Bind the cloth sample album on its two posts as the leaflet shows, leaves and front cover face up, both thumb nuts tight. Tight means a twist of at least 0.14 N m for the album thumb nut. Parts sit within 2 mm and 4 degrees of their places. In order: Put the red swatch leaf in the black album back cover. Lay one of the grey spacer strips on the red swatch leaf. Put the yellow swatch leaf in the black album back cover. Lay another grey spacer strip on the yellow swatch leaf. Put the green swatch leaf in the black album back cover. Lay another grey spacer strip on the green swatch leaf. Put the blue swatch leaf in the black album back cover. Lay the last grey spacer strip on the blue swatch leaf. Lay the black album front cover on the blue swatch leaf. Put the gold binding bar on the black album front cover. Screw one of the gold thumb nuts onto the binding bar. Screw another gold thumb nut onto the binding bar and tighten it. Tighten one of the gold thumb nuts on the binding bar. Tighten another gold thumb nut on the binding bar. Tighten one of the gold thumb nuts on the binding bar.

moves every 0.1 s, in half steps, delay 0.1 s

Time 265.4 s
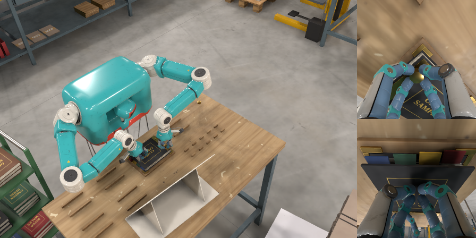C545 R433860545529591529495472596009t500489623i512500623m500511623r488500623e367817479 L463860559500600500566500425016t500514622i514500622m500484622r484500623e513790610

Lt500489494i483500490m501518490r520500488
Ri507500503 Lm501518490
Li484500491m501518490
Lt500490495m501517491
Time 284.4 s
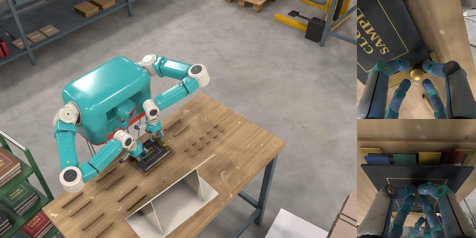C545 R433860545529591529495471596009t500489623i512500623m500511623r488500623e367817479 L449858573500600500407500537030t500522623i522500623m500478623r478500624e510782607

L500496502500388498500e498498498
L500496502500388498500
L498498500500388500500
L498498500498386500500e500498500
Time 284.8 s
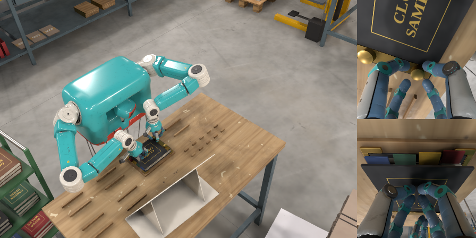C545 R433860545529591529495471596009t500489623i512500623m500511623r488500623e367817479 L449858573500600500410500457030t500522623i522500623m500478623r478500624e510782607

L500496500500386500500
L500496500500388500500
L500498500500388498500
L500498500500388498500
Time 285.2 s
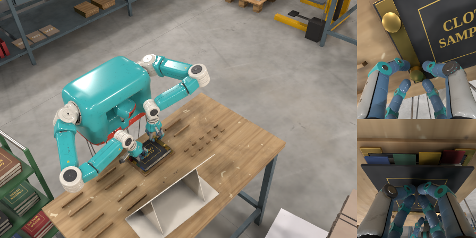C545 R433860545529591529495471596009t500489623i512500623m500511623r488500623e367817479 L449858573499600500472500404030t500522623i522500623m500478623r478500624e510783607

L498496502500388500500e498492500
L500496502500388500500
L500496500500388498500
L500498500500386498500
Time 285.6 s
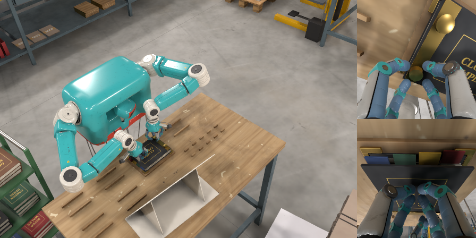C545 R433860545529591529495471596009t500489623i512500623m500511623r488500623e367817479 L449858573499600500551500414030t500522623i522500623m500478623r478500624e510782607

L498498500498386498500
L498502500498388500500
L498506500500396500500t500496500i495500500m500504500r505500500
L500504500500432500500t500495500r506500500
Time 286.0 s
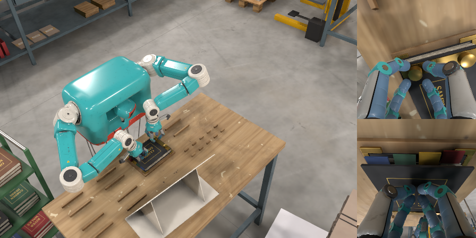C545 R433860545529591529495471596009t500489623i512500623m500511623r488500623e367817479 L449859573500600499598500480030t500522623i522500623m500478623r477500624e510783607

L500500500500470500500t500495500i494500500m500505500r506500500
Lt500495500i495500500m500505500r505500500
L500500500t500499500i498500499m500501500r502500499
Lt500495498i491500496m500507497r508500496
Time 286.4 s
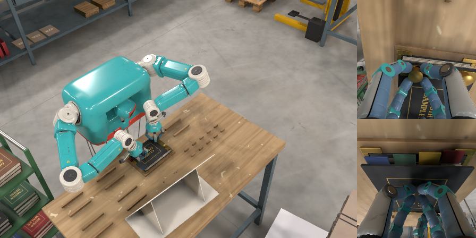C545 R433860545529591529495471596009t500489623i512500623m500511623r488500623e367817479 L449860573500600500599500512020t500516623i518500624m500483623r483500624e510784606

Lt500492496i486500493m500512494r513500493
Lt500492495i486500493
Lt500493496i487500494r511500495
Lm500510495r510500495
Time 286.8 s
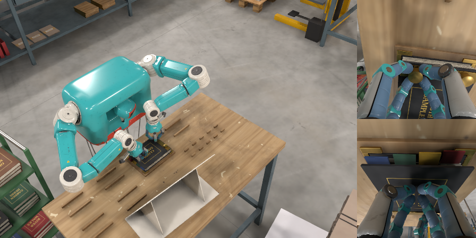C545 R433860545529591529495471596009t500489623i512500623m500511623r488500623e367817479 L449860573500600500599500512017t500515622i516500623m500484622r486500622e510784606

Lm500511494r511500494
L500496500500508500500t500492496i486500493m500512494r512500494
L498496500500544500500e498492498
L498496500500584500500
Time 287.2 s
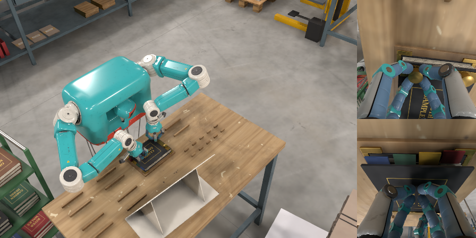C545 R433860545529591529495471596009t500489623i512500623m500511623r488500623e367817479 L449860573500600500600500506016t500515622i516500623m500485622r486500622e510784606

L498496500500604500500
L500496502500610500500
L500496502500612500500e498492500
L500496502500612500500
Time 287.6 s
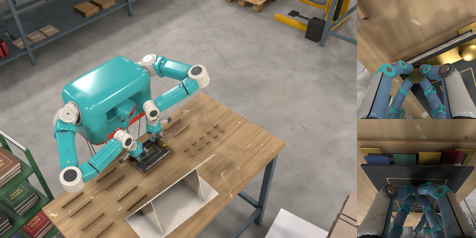C545 R433860545529591529495471596009t500489623i512500623m500511623r488500623e367817479 L449860573500600500583500444016t500515622i516500623m500485622r486500622e510784606

L500496502500614500500t500491495i484500492m500514492r514500492
L500496502500614502500t500492496i486500493m500512494r512500493
L500496502502612500500t500491495i485500492m500514492r514500492e500496500
L502496502500612500500t500492496i487500493m500512494r513500493
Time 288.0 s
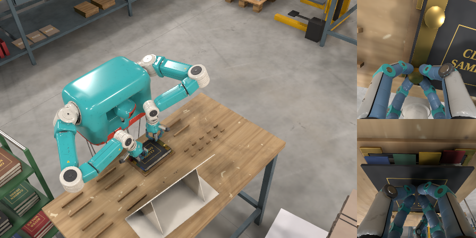C545 R433860545529591529495471596009t500489623i512500623m500511623r488500623e367817479 L448860573500600499514499401016t500515622i516500622m500485622r486500622e510783606

L502496502500612500500i486500493m500513493r514500493
L502496502500612500500t500490494i483500491m500515491r516500491e498492500
L502496502502614500500t500488493i481500490m500517490r519500489
L502496502502614500500t500487493i481500489m500518490
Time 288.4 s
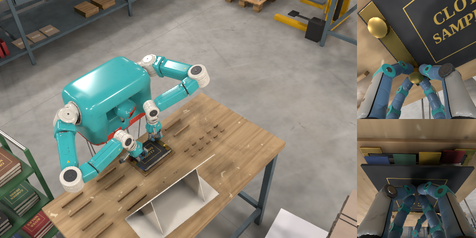C545 R433860545529591529495471596009t500489623i512500623m500511623r488500623e367817479 L448860573500600499437499423016t500515622i515500622m500485622r486500622e509782606

Rt500495503 L502496500500612500500i480500489m500519489r520500488
L502496500500612500500e502498502
L502496500500612500500
L502496500500612500500t500487493m500518489
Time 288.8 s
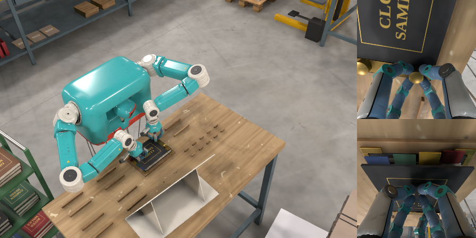C545 R433860545529591529495471596009t500489623i512500623m500511623r488500623e367817479 L449860573500600499400500495015t500514622i515500622m500485622r486500622e509782606

L502496500502614500500e502496502
L502496500502614500500
L502496498500612500500e496492498
Rt500494502 L502494498500612500500
